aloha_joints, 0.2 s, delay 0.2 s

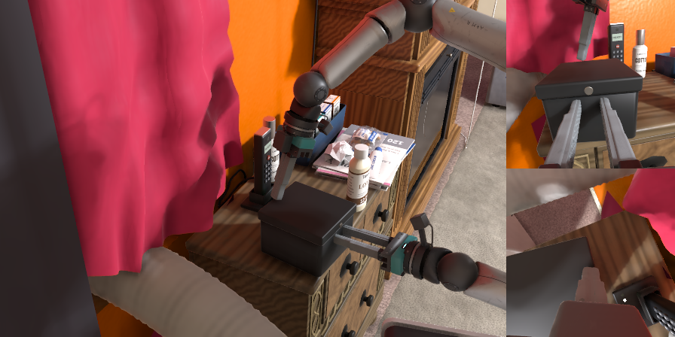R joints -59 125 30 85 115 -39 -4, 498 -347 125, 33 11 -94, 30 -95 -1, 0. L joints 7 -2 -48 88 -151 10 -25, 393 -233 74, 60 -79 -9, -79 -61 0, 26. Torso joints 130. Camera 817 593 798, -23 -82 -53, -96 28 -1
[0.123, -0.035, -0.841, 1.528, -2.634, 0.175, -0.440, 0.32, -1.025, 2.188, 0.522, 1.492, 2.011, -0.689, -0.064, 0.00, 0.130]

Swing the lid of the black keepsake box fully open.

[0.125, -0.074, -0.815, 1.503, -2.559, 0.192, -0.541, 0.32, -1.024, 2.191, 0.489, 1.545, 1.968, -0.639, -0.005, 0.00, 0.131]
